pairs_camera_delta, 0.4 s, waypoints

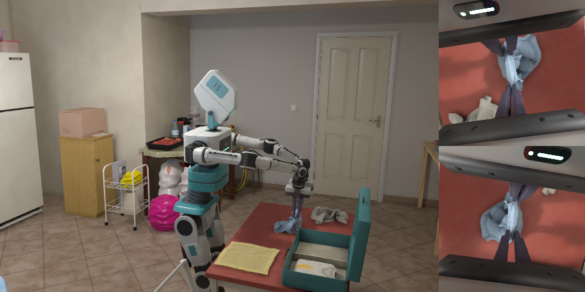R 417 377 2114, -1 96 28, 94 11 -33, 14. L 453 357 2208, -6 99 16, -94 -11 33, 5. Base. Camera 895, 0 -98 -21

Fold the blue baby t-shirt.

R: position x=+1 y=-3 z=-1 rotation rx=-0.1 ry=+0.0 rz=-0.1 grip=-7 | L: position x=+1 y=-2 z=-1 rotation rx=-0.1 ry=+0.1 rz=-0.2 grip=-3 | base forward=+0 left=+0 turn_left=+0.0
